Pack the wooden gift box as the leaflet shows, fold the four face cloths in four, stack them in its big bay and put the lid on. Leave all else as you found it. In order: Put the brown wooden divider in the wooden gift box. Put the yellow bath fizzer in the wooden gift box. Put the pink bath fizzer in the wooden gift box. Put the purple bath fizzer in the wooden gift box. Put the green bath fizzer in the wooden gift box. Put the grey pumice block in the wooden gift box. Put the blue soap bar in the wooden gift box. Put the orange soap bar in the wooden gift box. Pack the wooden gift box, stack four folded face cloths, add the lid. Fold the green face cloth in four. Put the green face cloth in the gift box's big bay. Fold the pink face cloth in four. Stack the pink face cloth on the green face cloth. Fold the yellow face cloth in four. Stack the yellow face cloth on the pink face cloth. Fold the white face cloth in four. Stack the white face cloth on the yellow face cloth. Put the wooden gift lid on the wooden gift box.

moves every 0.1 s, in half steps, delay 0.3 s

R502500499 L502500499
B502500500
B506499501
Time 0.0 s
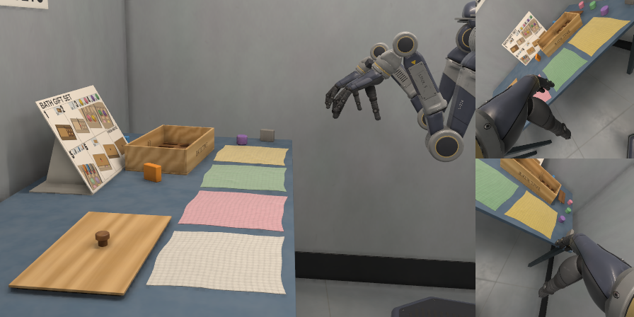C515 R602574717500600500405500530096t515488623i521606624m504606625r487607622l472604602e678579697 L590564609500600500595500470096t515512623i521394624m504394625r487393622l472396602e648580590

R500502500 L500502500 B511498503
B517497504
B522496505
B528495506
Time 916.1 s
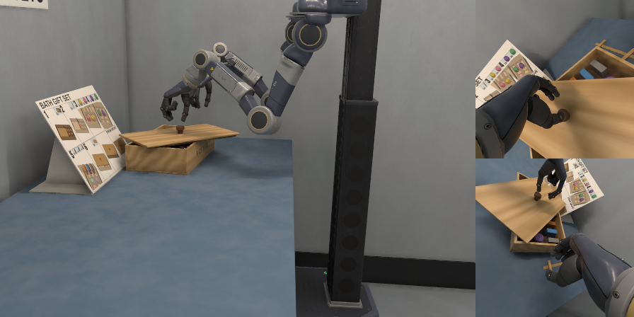C515 R465580754500600500432500427032t515524624i521570626m504570625r488571622l473573609e539576767 L448583688499600500596500471037t515479625i524427625m506427626r490460566l478461559e524576642

L508504492500518500500
L510504492500516500500
L510506494500514500500
L507506496500510500500
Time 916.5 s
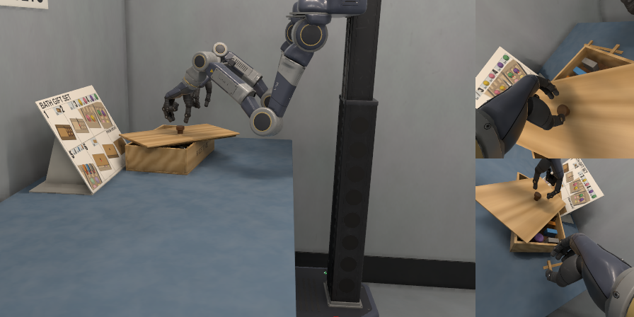C515 R465580754500600500432500427032t515524624i521570626m504570625r488571622l473573609e539576767 L449583686500600500590500457043t515482625i524424625m506424626r490460566l478461559e526576640

L503506497
L502508499
L502508499
L502506499
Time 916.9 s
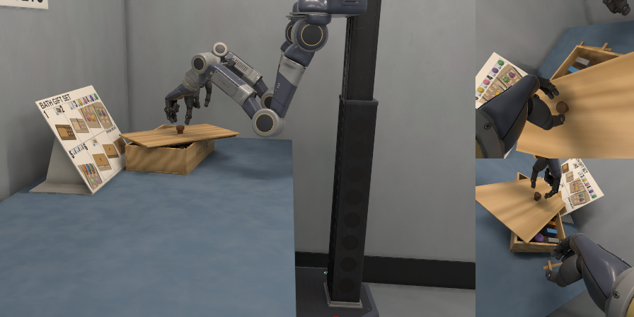C515 R465580754500600500432500427032t515524624i521570626m504570625r488571622l473573609e539576767 L451584685500600500585500448043t515482625i524424625m506424626r490460566l478461559e527577639

hold
L502502500
hold
hold
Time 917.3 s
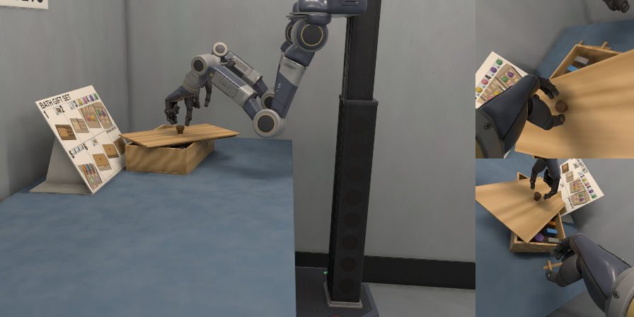C515 R465580754500600500432500427032t515524624i521570626m504570625r488571622l473573609e539576767 L451585685500600500585500447043t515482625i524424625m506424626r490460566l478461559e528577639

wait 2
L502504499t500499500
L502508499
L502514499
L502518499
L502520499
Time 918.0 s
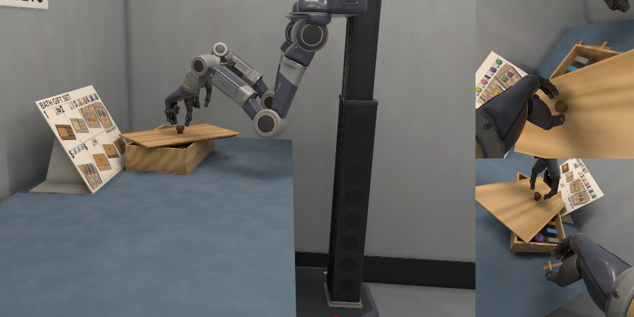C515 R465580754500600500432500427032t515524624i521570626m504570625r488571622l473573609e539576767 L451586685500600500585500447043t515482625i524424625m506424626r490460566l478461559e528577639

L502518499t500499500m500501500
L502516499i500502500
L502512499
L502510499i500501500
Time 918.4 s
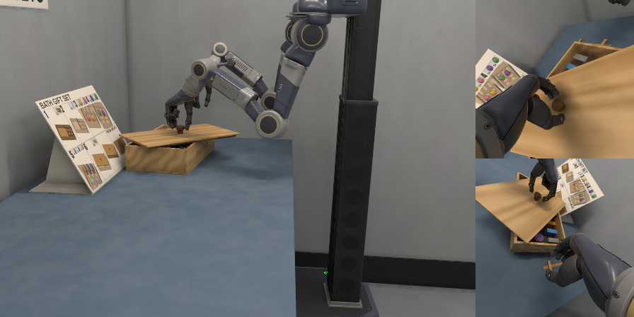C515 R465580754500600500432500427032t515524624i521570626m504570625r488571622l473573609e539576767 L451590685500600500585500447042t515481625i524424625m506424626r490460566l478461559e531578639

L502508500
L502506500
L502506500
hold
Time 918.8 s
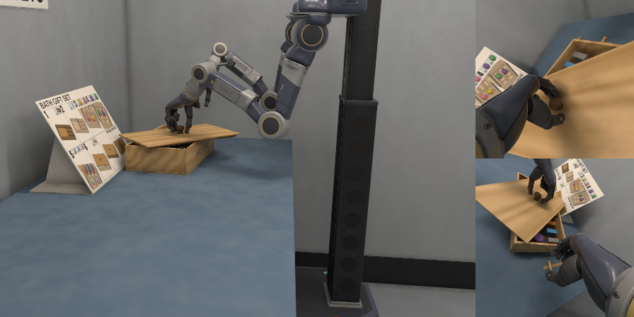C515 R465580754500600500432500427032t515524624i521570626m504570625r488571622l473573609e539576767 L451592684500600500585500447040t515481625i524426625m506425626r490460566l478461559e532579639

L502504499
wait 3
Lt500491500i500508500m500509500
Lt500488500i500512500m500513500
Lt500487500i500512500m500513500
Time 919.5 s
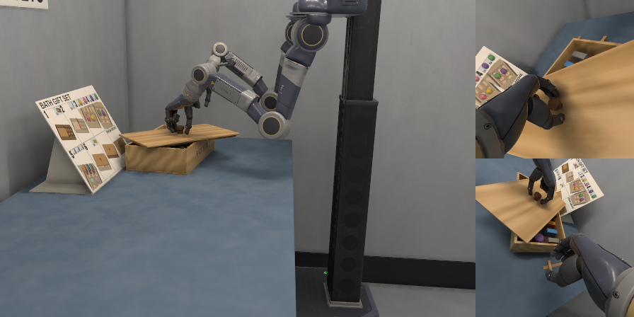C515 R465580754500600500432500427032t515524624i521570626m504570625r488571622l473573609e539576767 L451593685500600500585500447040t515481625i524426625m506425626r490460566l478461559e532579639

Lt501490498i499504499m500504498r500500499
Lt502475491i498511496m499511495r500500497l501499498
Lt504464483i497517493m499516491
Li498517494r500500497l501500497
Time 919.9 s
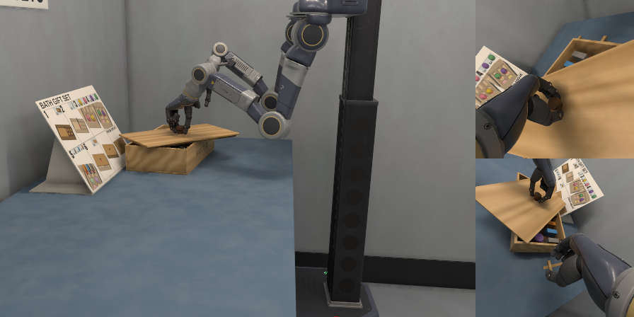C515 R465580754500600500432500427032t515524624i521570626m504570625r488571622l473573609e539576767 L451593684500600500585500448020t515472625i524437626m507437626r490460566l478461559e532579639

Lt504468485i497517494m499516493r500500497l500500498
Lt503469486m499515493r500500497l500500498
Lt503472487i497516494r500500497l500500498
Lt503474489i498514495m500513494r500500497l501499498
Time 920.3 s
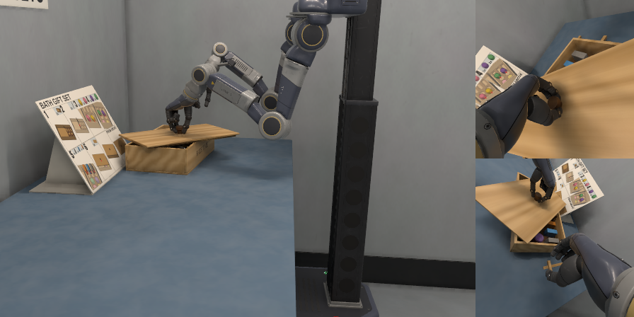C515 R465580754500600500432500427032t515524624i521570626m504570625r488571622l473573609e539576767 L451593684500600500585500448013t516467623i524438624m506439624r490460563l479460557e533579639

Lt502477491i499513496m500512495l500499498
Lt502478491i499512496m500511495r500499497l500499498
Lt501479492l500500498
Lt501480493m500510496l500499498
Lt501481493i498511496r500499499
L502500500
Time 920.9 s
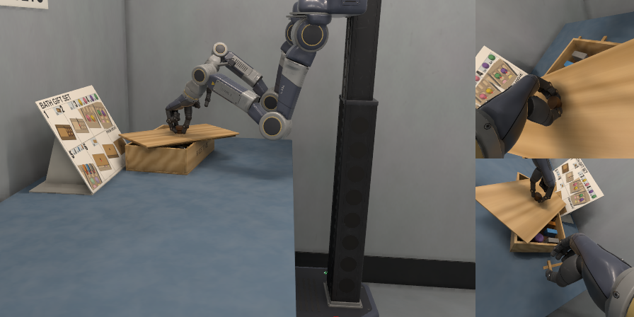C515 R465580754500600500432500427032t515524624i521570626m504570625r488571622l473573609e539576767 L451593684499600500585501448013t515467623i524438625m506439624r490460558l479459553e533579639

L504498501m500509496r499498499
L504496499t501479492i498512496m500510495
L504492499
L504490499501500502500
L502490500
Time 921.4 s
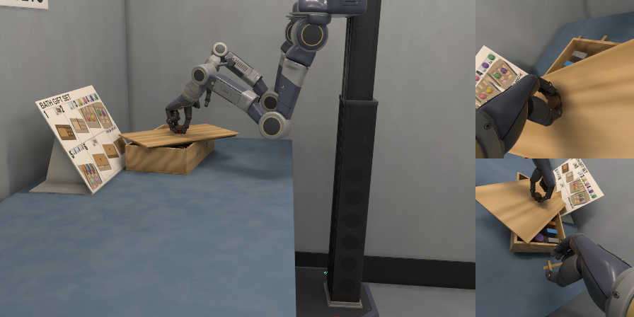C515 R465580754500600500432500427032t515524624i521570626m504570625r488571622l473573609e539576767 L451593684500600500585500448013t516467623i524438624m506439624r490458556l478458551e533579639

L502492499500498500500
L502494500500496500500
L504494501500494500500
L504494501500492500500
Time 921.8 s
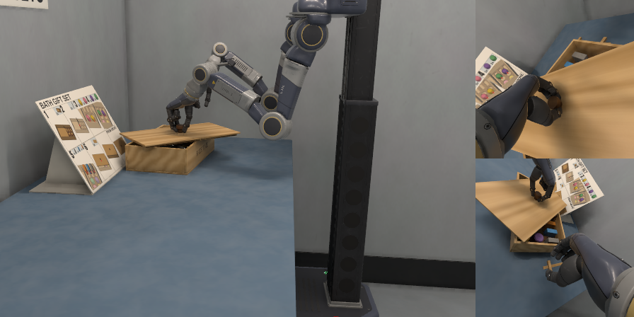C515 R465580754500600500432500427032t515524624i521570626m504570625r488571622l473573609e539576767 L451592684499600501585501448013t515467623i525438625m506439624r490458556l478458551e533579639

L504496501500490502500
L503498503500490502500
L501498502502488500500
L501496502502486500500
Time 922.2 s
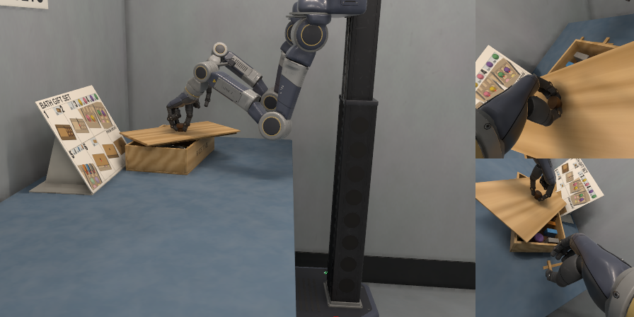C515 R465580754500600500432500427032t515524624i521570626m504570625r488571622l473573609e539576767 L452591685499600500588501452013t515467623i525438625m506439624r490458556l478458551e533579639

L501498502500486500500
L501498504500488500500
L501498504500486500500
L501498502500486500500
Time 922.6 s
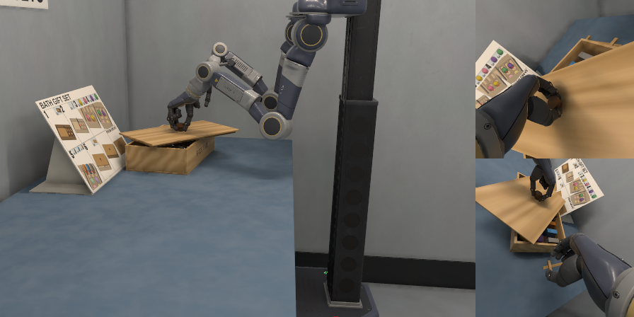C515 R465580754500600500432500427032t515524624i521570626m504570625r488571622l473573609e539576767 L452591685498600501592502460013t515467623i525438625m506439624r490458556l478458551e533579640

L501498502500486500500
L501498502500486502500
L501498502500488502500
L501498502500488500500
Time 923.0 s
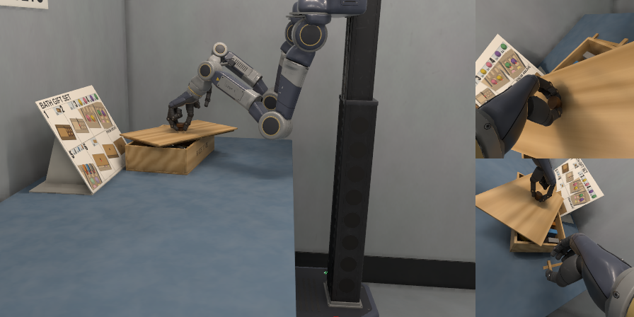C515 R465580754500600500432500427032t515524624i521570626m504570625r488571622l473573609e539576767 L451591686499600500595501470013t515467623i525438625m506439624r490458556l478458551e533579640

L501498504500486500500
L501498504500486500500
L501498502500488500500
L503498503500488500500
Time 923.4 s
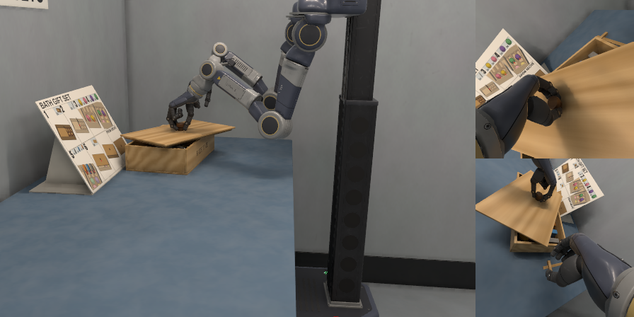C515 R465580754500600500432500427032t515524624i521570626m504570625r488571622l473573609e539576767 L451591687498600500598502479013t515467623i525438625m506439624r490458556l478458551e533579641

L503498503500486500500
L501498502500486500500
L500498502500486502500
L501498504500486502500t501480493i497513496
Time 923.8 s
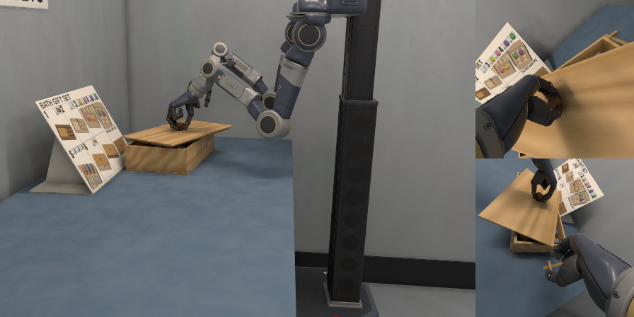C515 R465580754500600500432500427032t515524624i521570626m504570625r488571622l473573609e539576767 L451591688499600500599501489013t515467623i525438625m506439624r490458556l478458551e532579643

L503498503500488500500
L501498502500488500500
L501498502500488500500
L501498502500490500500
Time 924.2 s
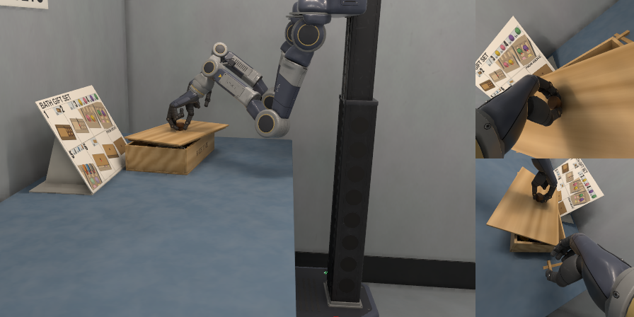C515 R465580754500600500432500427032t515524624i521570626m504570625r488571622l473573609e539576767 L451591688498600500600502500013t515467623i525438625m506439624r490458556l478458551e531578644

L500498502500492500500t502481493i497512495m500509496
L500498502500492500500
L500498502500492500500
L500498502500494500500
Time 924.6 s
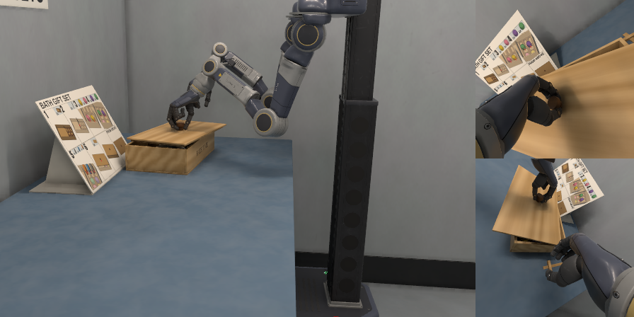C515 R465580754500600500432500427032t515524624i521570626m504570625r488571622l473573609e539576767 L451591689499600500600501509014t514467623i524439625m506439624r490458556l478458551e529578645

L501498502500496500500t502478492i498513495m500510495
L502498500500496500500
hold
hold
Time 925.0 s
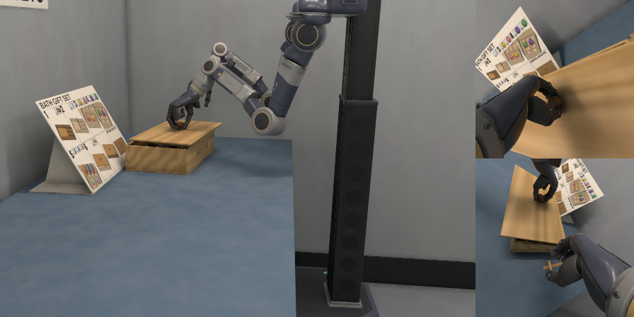C515 R465580754500600500432500427032t515524624i521570626m504570625r488571622l473573609e539576767 L450591690499600499599501515014t515467623i523438624m506439624r490458556l478458551e528577646

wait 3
L500498500
hold
L498498501
L496498501500498502500
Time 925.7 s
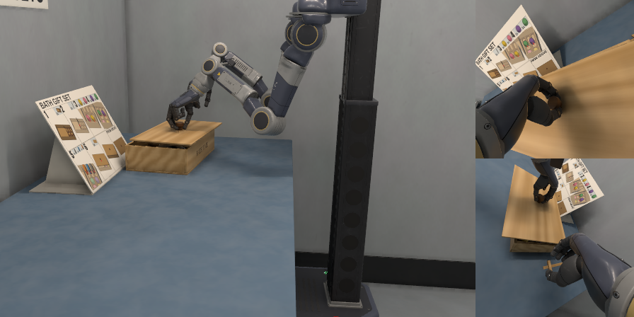C515 R465580754500600500432500427032t515524624i521570626m504570625r488571622l473573609e539576767 L450591690499600499599501516014t515467623i523438624m506439624r490458556l478458551e527577646

L494498500
L494500500500498500500
L494500500500498500500
L493500502
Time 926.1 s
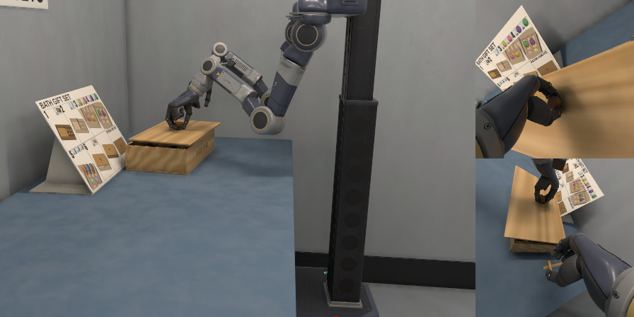C515 R465580754500600500432500427032t515524624i521570626m504570625r488571622l473573609e539576767 L449591690498600499598502517014t515467623i523438624m506439624r490458556l478458551e527577647

L491498502500498502500
L491500502500496500500
L494500500
L496500501
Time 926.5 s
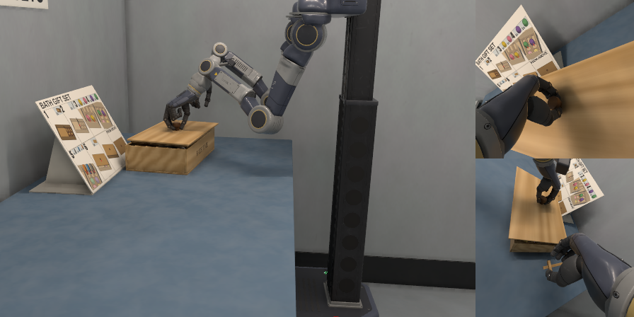C515 R465580754500600500432500427032t515524624i521570626m504570625r488571622l473573609e539576767 L447591690498600499598502518014t515467623i523438624m506439624r490458556l478458551e525576647

L496498501
L498498500500498502500
L498498500
hold
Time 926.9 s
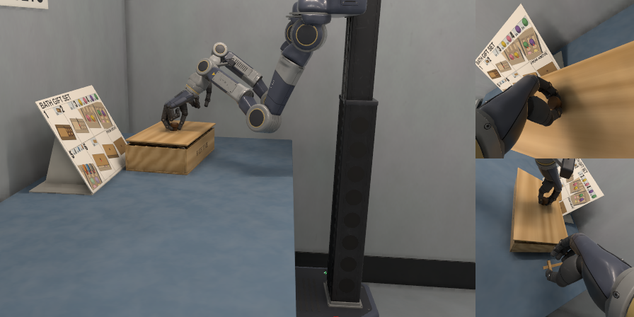C515 R465580754500600500432500427032t515524624i521570626m504570625r488571622l473573609e539576767 L445592691499600499598501520014t515467623i523438624m506439624r490458556l478458551e524575648

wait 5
L502500500
hold
L502502499500500498500
L502502499t501478492i498514495m499511495
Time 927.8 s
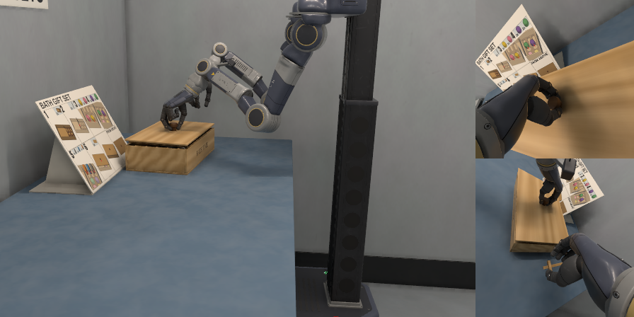C515 R465580754500600500432500427032t515524624i521570626m504570625r488571622l473573609e539576767 L444592691498600499598502521014t515467623i523438624m506439624r490458556l478458551e523575648

L500502500498500500500
L500502500
L502502500
L502502499
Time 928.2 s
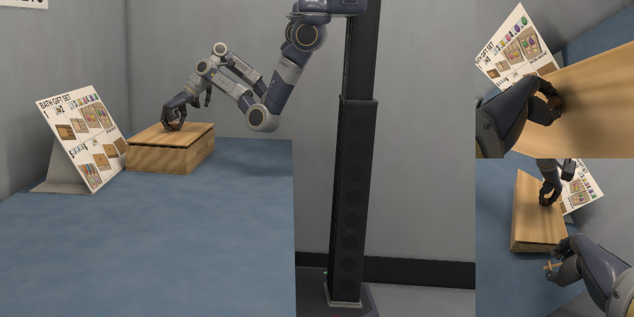C515 R465580754500600500432500427032t515524624i521570626m504570625r488571622l473573609e539576767 L445592691499600499598501521014t515467623i523438624m506439624r490458556l478458551e523575648

L502502499
L502502499
L502502500
L502502500
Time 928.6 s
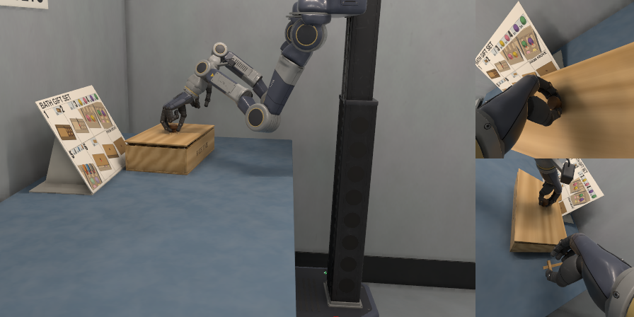C515 R465580754500600500432500427032t515524624i521570626m504570625r488571622l473573609e539576767 L444593691499600498598501521013t514467623i524438624m505439624r490458556l478458551e523575648

L502502500
L502504499
L502506499
hold
hold
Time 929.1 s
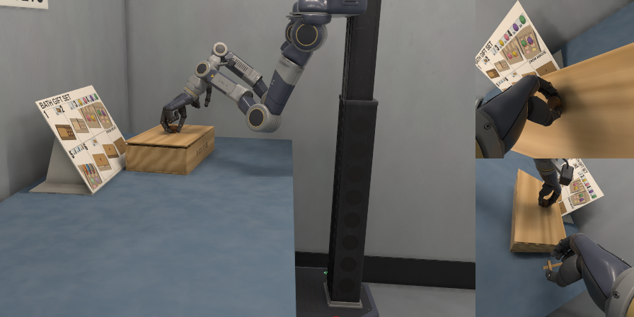C515 R465580754500600500432500427032t515524624i521570626m504570625r488571622l473573609e539576767 L444594691499600498598501521013t514467623i523439624m505439624r490458556l478458551e524575648

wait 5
L502504499
L502502500
L502500500
L504500501
hold
hold
L503500503
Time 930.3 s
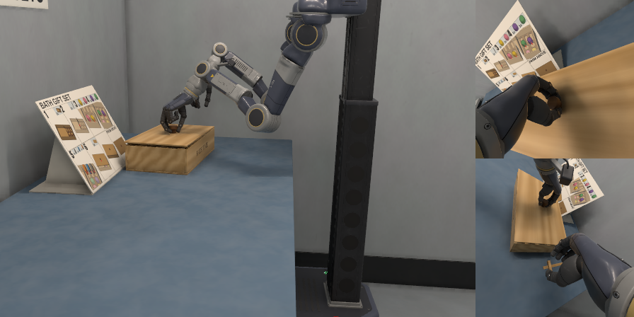C515 R465580754500600500432500427032t515524624i521570626m504570625r488571622l473573609e539576767 L444594691499600498598501521013t514467623i523439624m505439624r490458556l478458551e523575648

L503502503
L502504500
hold
L502500499t501479493
L502500499500500500500
hold
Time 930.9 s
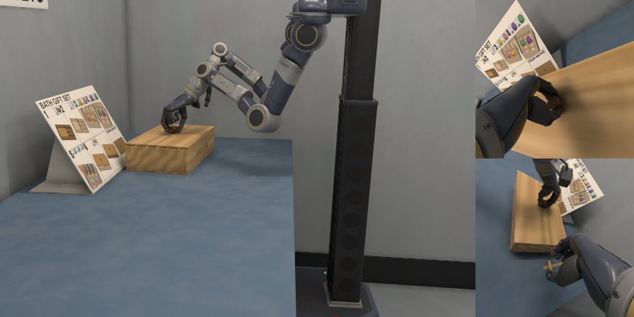C515 R465580754500600500432500427032t515524624i521570626m504570625r488571622l473573609e539576767 L445595691499600498598501521013t514467623i523439624m505439624r490458556l478458551e524575648

hold
hold
Lt501481493m501510496
hold
hold
L502500500
L502502500
hold
L502504500
L502506500
L502508500
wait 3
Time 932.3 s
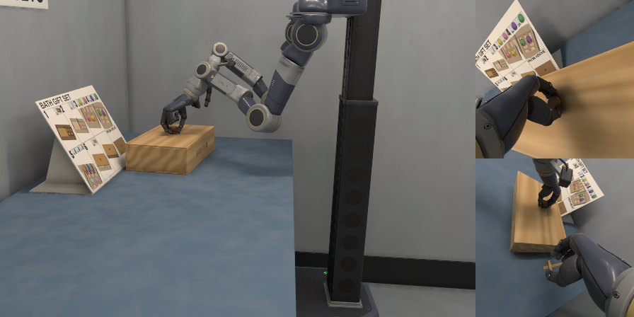C515 R465580754500600500432500427032t515524624i521570626m504570625r488571622l473573609e539576767 L444595691499600498598501521014t514467623i524439624m507439625r490458556l478458551e524575648

hold
hold
hold
hold
L502506500
L502504500
L502502500
L502498500
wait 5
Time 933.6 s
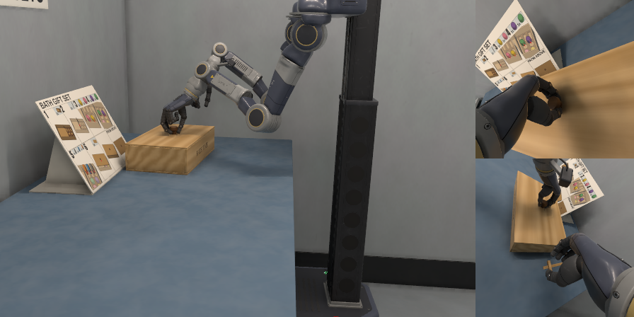C515 R465580754500600500432500427032t515524624i521570626m504570625r488571622l473573609e539576767 L444595691500600498598501521014t514467623i524439624m507439625r490458556l478458551e524575648

L502500500t500490497i499507498m500505498
Lt500499500i500501500m500501500
Lt500502500i500499500m500498500
Lt500503500i500497500m500497500
Lt500504500i500496500m500496500
Lt500508500i500492500m500491500r500501502l500501501
L502502499t501515500i500487500m500486500r501503503l500500503
Lt501512500r500502506l500501504
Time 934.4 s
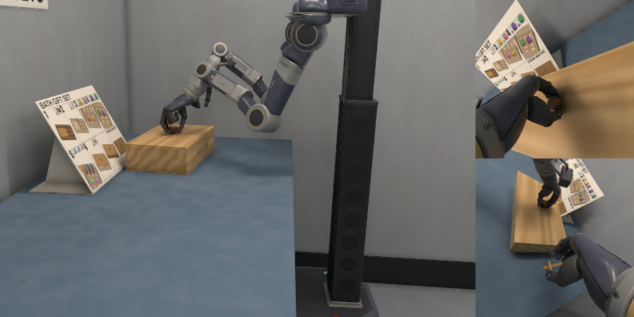C515 R465580754500600500432500427032t515524624i521570626m504570625r488571622l473573609e539576767 L444595691499600498598501521020t514470624i524436625m507436625r490458556l478458551e524575648

Lr500501504
Lt500503500r500500503l501503504
Lt500501501r500500502l501502503
Lt500501501r500500502l501501503
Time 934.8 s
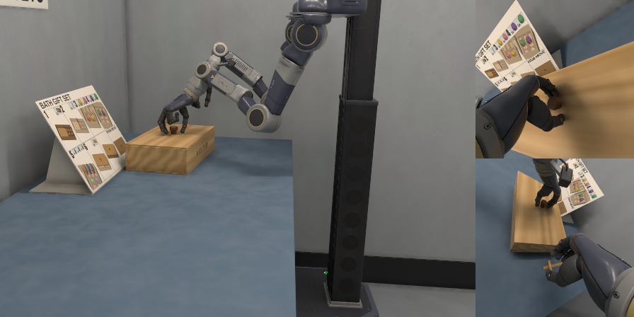C515 R465580754500600500432500427032t515524624i521570626m504570625r488571622l473573609e539576767 L444595692499600498598501521046t515483624i524423625m507422625r490460560l478459555e524575648

Lt500501501r500500502
Lr500500502
Lr500500502l500500501
hold
Lt500502500
R504500499500502500500t500491500i500508500m500508500r500508500l500508500 L502500499t500507500i500495500m500496500
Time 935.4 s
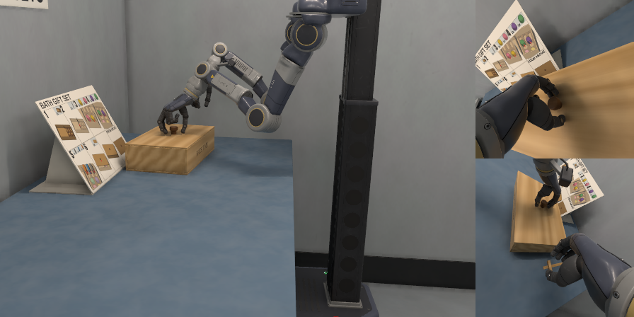C515 R465580754500600500432500427032t515524624i521570626m504570625r488571622l473573609e539576767 L444595691500600498598501521047t515484624i524422625m507421625r490460565l479461559e524575648

R508496500500504500500t500488500i500511500m500512500r500512500l500509500 L502494499
R512492501500508500500m500510500r500510500l500509500 L502484499t500506500
R516490500500510500500l500505500 L502474500t500501500
R519490499500512500500 L502470500t500499500
R519490499500514500500i500501500 L502470500t500498500
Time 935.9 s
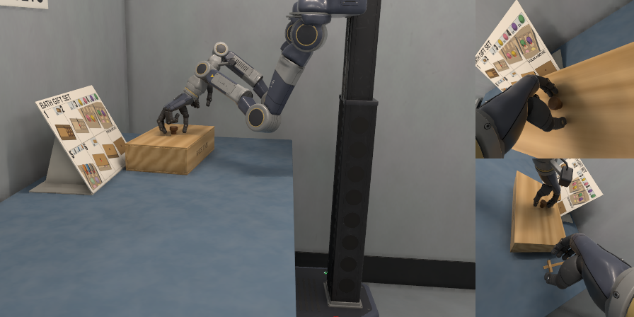C515 R466580754500600500430500428049t515515624i521579626m504579625r488580622l473580610e540576767 L445594691500600498598501521057t515490625i524418625m507418625r490460566l479461559e523575649

R518488501500514500500 L502472499e482490499
R520488501500512500500 L502472499
R520488501500512500500 L508472494500502500500t500506500i500493501m500493501
R520488501502512500500 L518470486502506500500
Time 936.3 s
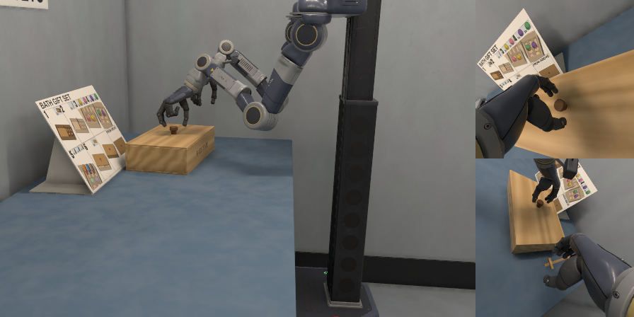C515 R469577755500600500423500436055t515512624i521581626m504582625r488582622l472584610e542577765 L445587692499600498598501521057t515490625i524418625m507418625r490460566l479461559e521574650

R521488499502512500500 L527470476502510500500
R519490497500512500500 L533472469500512498500
R521490497500514500500t500492500i500508500m500508500r500508500l500508499 L537474468500514498500t500501500
R523492498500514500500t500488500i500513500m500513500r500513500l500511497 L537474468500514500500
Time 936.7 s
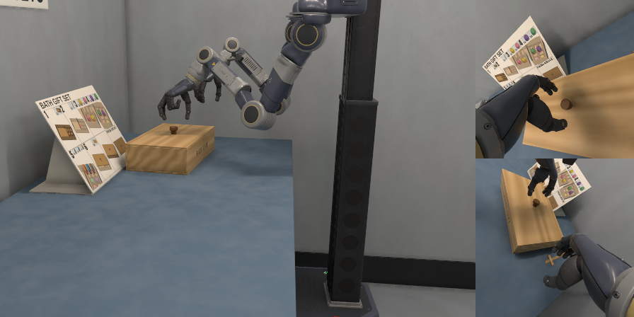C515 R473574755500600500418500443055t515512624i521582626m504582625r488582622l472584610e544578764 L447581690499600499598501518068t515494625i524411626m507411626r490460566l479461559e519573649

R526494496500514500500m500511500 L537474468502514500500t500506500i500495500m499495500
R526496494500514500500l500504498 L538476466502512499500t500505500
R524496494500514500500 L540482463500510498500
R524496494500512500500 L543488459500508500500
